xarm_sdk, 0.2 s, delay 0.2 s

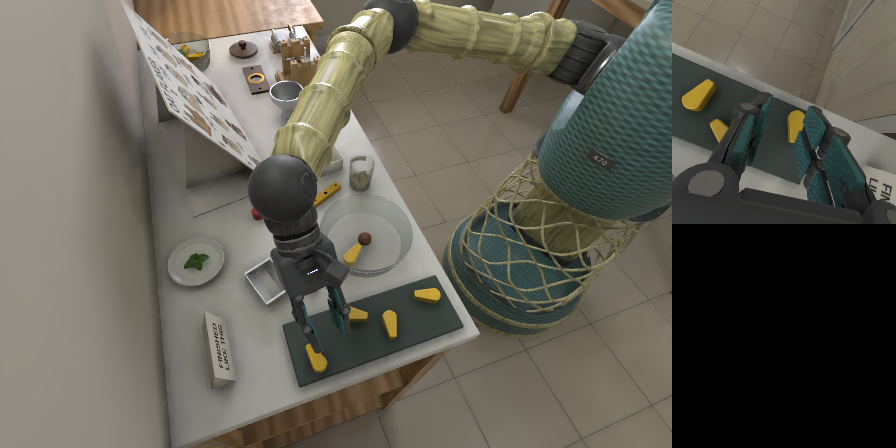R 973 -73 933, 11 54 -83, 98 -20 0, 37. Base. Camera 1090 70 1483, -38 -43 -82, -78 63 3
arm.set_servo_cartesian([973.4, -73.1, 933.2, 179.9, -33.6, 78.3])
arm.set_gripper_position(277)
base.move(0.0, 0.0, 0.0)

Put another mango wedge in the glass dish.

arm.set_servo_cartesian([998.5, -57.8, 931.6, 179.3, -33.7, 84.1])
